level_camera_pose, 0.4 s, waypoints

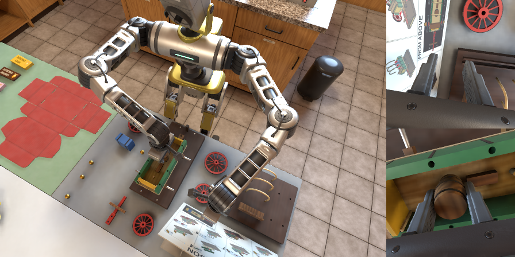R -99 823 317, 0 100 0, -44 0 -90, 38. L 93 809 113, 0 100 1, 52 -1 85, 36. Base. Camera 953, 2 88 48, 100 -2 0
R475706329500600500456500410038 L523702278500600501552499585036 B500500500

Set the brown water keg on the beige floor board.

R475707329500600500456500410030
